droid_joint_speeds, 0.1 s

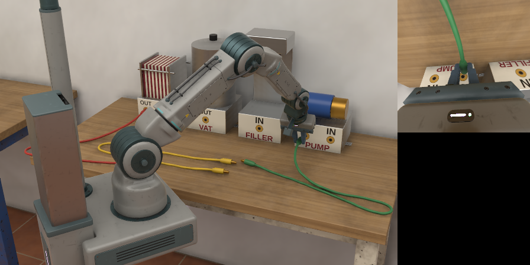R joints 2 51 19 85 -3 23 -29, 720 165 61, 35 28 -89, -63 78 0, 17. Torso joints 529. Base. Camera -342 -1185 898, 40 81 -43, 89 -46 -3

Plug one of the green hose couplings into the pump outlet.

[0.02, 0.03, 0.01, -0.05, 0.00, 0.03, -0.02, 1.00, 0.000, 0.000, 0.000, 0.00]
